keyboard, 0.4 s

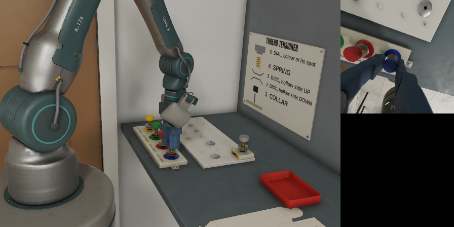R 21 456 1009, -1 100 -1, 37 0 -93, 28. Base. Camera 517, 1 33 94, 100 -2 0

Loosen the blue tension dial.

> d1 w1 q9 x27
